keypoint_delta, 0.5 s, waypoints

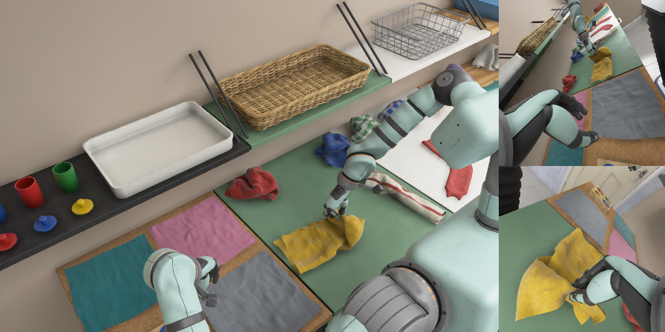R 222 959 890, 17 98 12, -89 20 -41, 0, tips 12 29 106, 20 38 104, 3 43 106. L -122 813 555, 0 100 0, -33 0 -94, 32, tips 13 -17 105, 18 -62 105, 3 -62 105. Base. Camera 1028, -3 65 76, 100 4 0

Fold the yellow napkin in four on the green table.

R500498501499501500499501500t502523492i496491495m500493497 L500500500502499505499499497t500500500i500500500m500501500 B500500500
